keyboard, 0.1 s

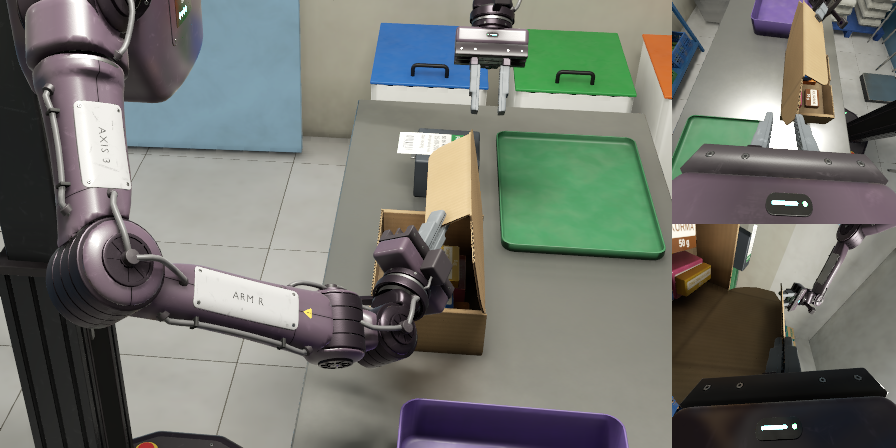R 137 741 1105, 39 -18 90, -51 -86 6, 2. L 236 714 1388, -7 69 -72, -99 0 10, 30. Base. Camera 944, 0 56 83, 100 0 0

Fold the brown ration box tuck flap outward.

R> d1 f1 l2 x2
